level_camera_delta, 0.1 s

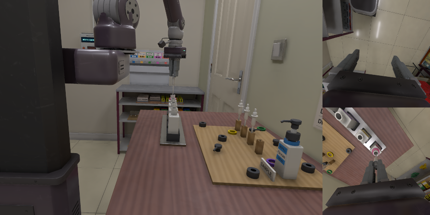R 63 81 958, 1 100 2, -82 0 57, 12. L -568 38 991, 0 100 0, -100 0 -1, 94. Base. Camera 310, 1 25 97, 100 -4 0

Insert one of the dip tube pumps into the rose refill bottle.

R501538499500500500496 L500500500
